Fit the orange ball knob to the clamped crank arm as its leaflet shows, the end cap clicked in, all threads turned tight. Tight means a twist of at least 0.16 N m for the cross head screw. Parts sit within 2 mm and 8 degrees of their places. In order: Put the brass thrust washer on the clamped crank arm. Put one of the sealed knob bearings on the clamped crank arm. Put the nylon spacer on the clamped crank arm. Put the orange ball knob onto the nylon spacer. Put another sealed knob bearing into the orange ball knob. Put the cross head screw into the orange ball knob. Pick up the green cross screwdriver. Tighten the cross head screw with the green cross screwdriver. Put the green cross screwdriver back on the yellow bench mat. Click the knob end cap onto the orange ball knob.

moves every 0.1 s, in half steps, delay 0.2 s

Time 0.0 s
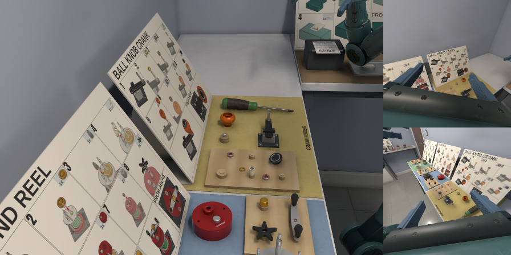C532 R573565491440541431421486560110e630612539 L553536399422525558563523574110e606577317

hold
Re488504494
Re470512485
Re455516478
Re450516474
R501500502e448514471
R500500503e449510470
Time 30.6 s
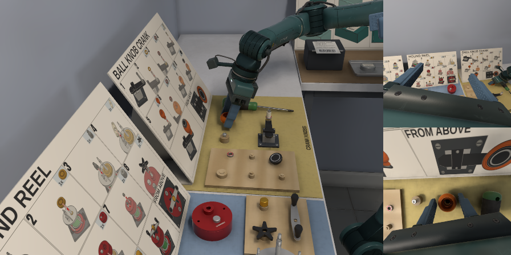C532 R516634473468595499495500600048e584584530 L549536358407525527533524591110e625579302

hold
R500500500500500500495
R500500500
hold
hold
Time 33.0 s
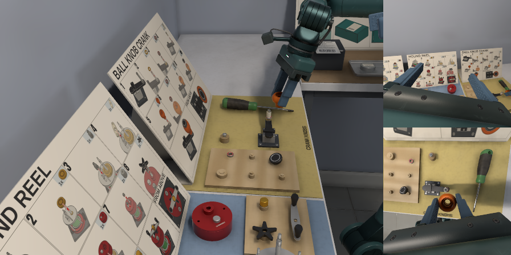C532 R549617466468595495486501599040e592576539 L549536358407525527533524591110e626579302

hold
R490500500
R480502497
R472504495
R472504495
R476504497
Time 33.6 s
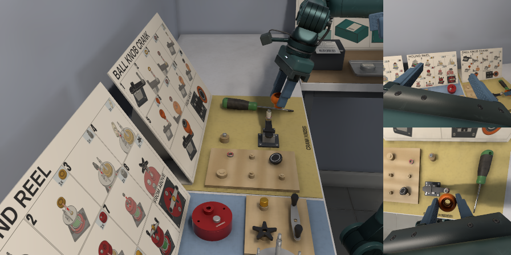C532 R547617465468595495486501599040e591577538 L549536358407525527533524591110e626579302

R483506497
R492508499
R497512500
R498512501
R500510500
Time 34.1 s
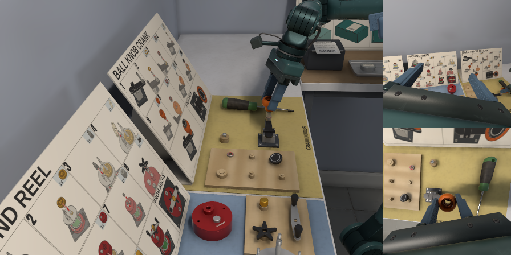C532 R542619464468595495486500599040e589578536 L548536358407525527533524591110e626579302

R500508500
R500508500
hold
R500502500
hold
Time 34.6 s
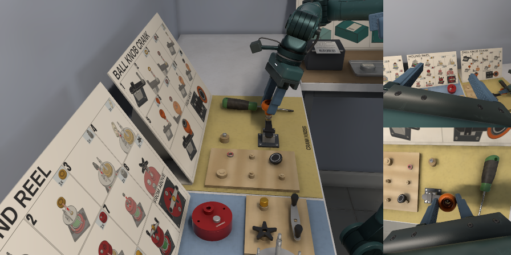C532 R542621464468595495486501599040e589579536 L549536358407525527533524591110e626579302

hold
R500510500
R500520500
R500520500
R500510500500500500512
R499504498
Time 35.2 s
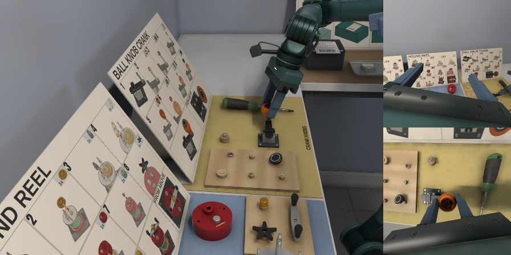C532 R542624464468595495486500599040e590580536 L548536358407525527533524591110e626579302

hold
R500502500
hold
hold
hold
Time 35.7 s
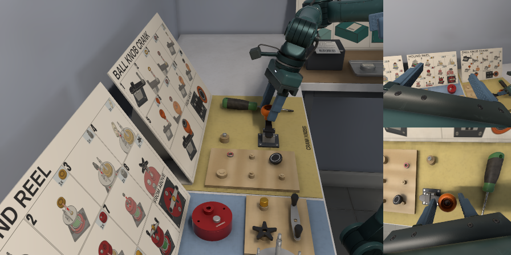C532 R542625464468595495486500599052e590580536 L548536358407525527533524591110e626579302

hold
R500476500500496500500
R497454495500494500495
R480452475501492502500
R460470450501490502500
R443496433500488500495
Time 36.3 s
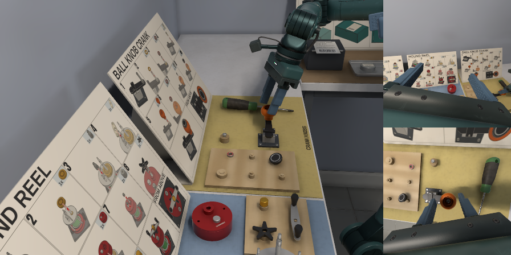C532 R541619464468595494483500599048e589579536 L549536358407525527533524591110e626579302

R434518424498488501500e446512430
R435528421498488501495
R436528423500488503500
R443530433500490503495
R453530450500492503500
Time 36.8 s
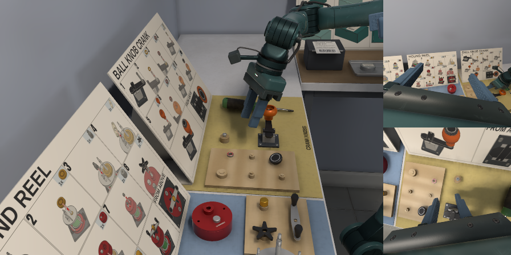C532 R526621445469595491472500596037e576581520 L549536358407525527533524591110e626579302

R468530469498494501495
R479528481
R489520491
R495512496501498502500
hold
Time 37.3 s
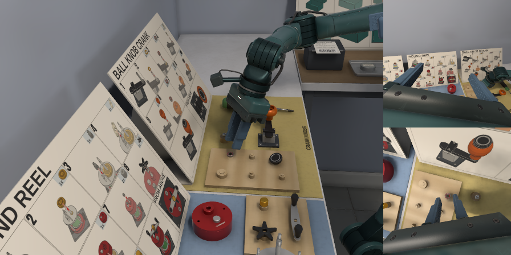C532 R517628435469594488467501594027e570585507 L549536358407525527533524591110e626579302

R498502501
R498500501500500500497
R500500500500500500497
hold
hold
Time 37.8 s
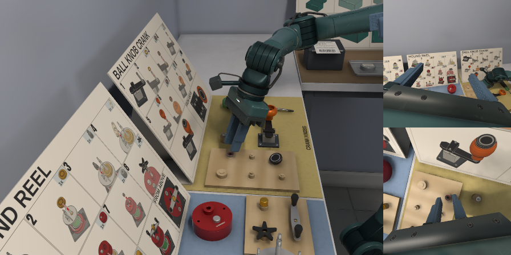C532 R516629435468594489466500594024e570585507 L549536358407525527533524591110e626579302

hold
R496512501
R493524500
R492526499
R493518497
R496510498
